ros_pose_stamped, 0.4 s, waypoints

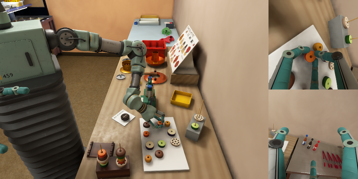R 500 -5 506, 63 77 -7, 76 -63 -14, 142, tips 0 -82 147, 71 41 147, -71 41 147. L 333 591 37, 31 63 -72, 37 61 70, 21, tips 0 12 141, 22 -6 145, -21 -5 145. Base. Camera 886 129 764, -73 38 -57, 47 88 -2
right_pose: {position: {x: 0.5000, y: -0.0053, z: 0.5059}, orientation: {x: -0.681, y: -0.269, z: -0.593, w: 0.334}}
right_gripper: {position: 0.1421}
right_thumb: {thumb_x: 0.0000, thumb_y: -0.0818, thumb_z: 0.1467}
right_index: {index_x: 0.0707, index_y: 0.0408, index_z: 0.1467}
right_middle: {middle_x: -0.0707, middle_y: 0.0408, middle_z: 0.1467}
left_pose: {position: {x: 0.3331, y: 0.5912, z: 0.0366}, orientation: {x: 0.238, y: 0.895, z: 0.369, w: 0.075}}
left_gripper: {position: 0.0214}
left_thumb: {thumb_x: 0.0000, thumb_y: 0.0118, thumb_z: 0.1415}
left_index: {index_x: 0.0220, index_y: -0.0061, index_z: 0.1450}
left_middle: {middle_x: -0.0209, middle_y: -0.0049, middle_z: 0.1448}
base: {forward: 0.0000, left: 0.0000, turn_left: 0.000}

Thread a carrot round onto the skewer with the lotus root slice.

right_pose: {position: {x: 0.5000, y: -0.0054, z: 0.5059}, orientation: {x: -0.681, y: -0.268, z: -0.594, w: 0.335}}
left_pose: {position: {x: 0.3368, y: 0.5995, z: 0.0590}, orientation: {x: 0.255, y: 0.894, z: 0.363, w: 0.067}}
left_gripper: {position: 0.0066}
left_thumb: {thumb_x: 0.0000, thumb_y: 0.0115, thumb_z: 0.1407}
left_index: {index_x: 0.0047, index_y: -0.0029, index_z: 0.1379}
left_middle: {middle_x: -0.0041, middle_y: -0.0026, middle_z: 0.1385}
base: {forward: 0.0000, left: 0.0002, turn_left: 0.000}
